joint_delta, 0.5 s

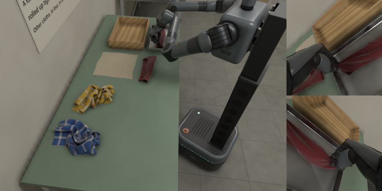R joints 45 48 -46 76 65 -55 -1, 685 -255 47, -10 -6 -99, 86 49 -11, 0, tips 17 36 125, 24 52 125, 6 50 125, -14 43 57. L joints 50 14 -57 83 26 -98 92, 584 -34 70, -20 -12 -97, -85 -47 23, 0, tips 16 -37 125, 24 -51 125, 6 -48 125, -13 -41 60. Torso joints 666. Base. Camera -157 1144 963, 40 -55 -73, -80 -60 1

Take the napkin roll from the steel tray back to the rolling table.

R470492510501484570491500t502518493i499490496m500492496r500500500 L501500480472475531503500t501490497i499506498m500503498r500500500 B500500500
